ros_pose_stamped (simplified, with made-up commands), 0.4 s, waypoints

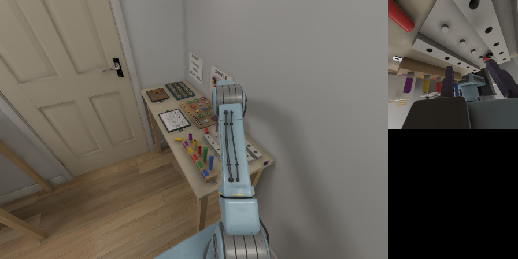R 558 -272 62, -35 22 -91, -54 -84 1, 56. Camera 15 147 664, 67 -34 -66, -45 -89 0
pose: {position: {x: 0.5582, y: -0.2716, z: 0.0615}, orientation: {x: -0.937, y: 0.277, z: 0.206, w: 0.057}}
gripper: {position: 0.0564}

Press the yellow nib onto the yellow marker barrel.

pose: {position: {x: 0.6103, y: -0.3041, z: 0.0401}, orientation: {x: -0.994, y: 0.085, z: 0.073, w: 0.004}}
